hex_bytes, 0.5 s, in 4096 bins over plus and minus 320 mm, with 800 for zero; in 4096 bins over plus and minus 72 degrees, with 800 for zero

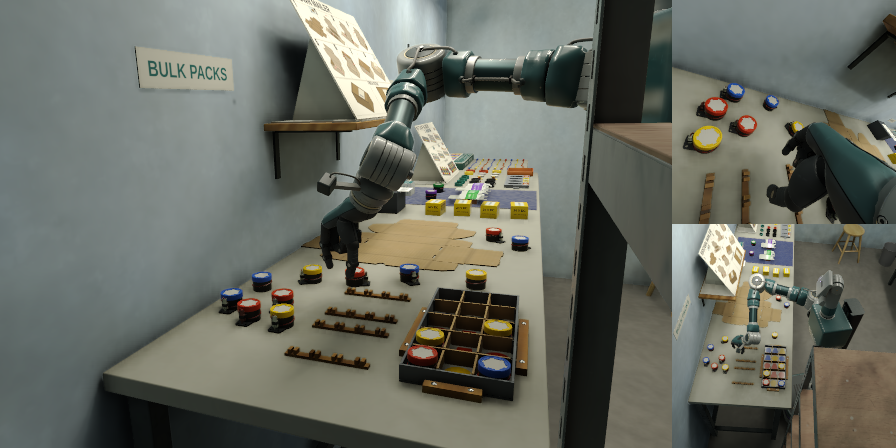R -2 285 860, -3 100 -1, -57 -1 82, 31, tips 16 15 124, 15 78 125, 6 44 74, -10 40 66, -22 39 59. Base. Camera 367, -1 23 97, 100 3 0

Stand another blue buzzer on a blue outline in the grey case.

93CB3981F7FC8117EAAD9800800800800800800800800800800800800800800800800800800
